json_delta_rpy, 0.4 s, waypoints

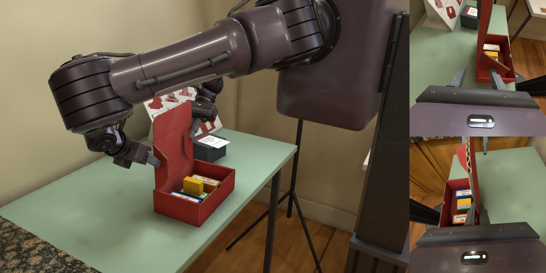R 510 -94 179, -11 76 -64, 99 12 -3, 8. L 490 123 178, 5 -76 -65, -99 -10 3, 55. Base. Camera -161 763 632, 53 -75 -39, -81 -58 1

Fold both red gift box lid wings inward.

{"right": {"position": {"x": 1.3, "y": -0.1, "z": 0.2}, "rotation": {"roll": 0.3, "pitch": 0.0, "yaw": -1.5}, "grip": 0.00}, "left": {"position": {"x": -0.1, "y": -42.0, "z": 0.0}, "rotation": {"roll": -0.3, "pitch": -0.2, "yaw": -0.2}, "grip": 0.32}, "base": {"forward": 0.9, "left": -0.2, "turn_left": 0.0}}
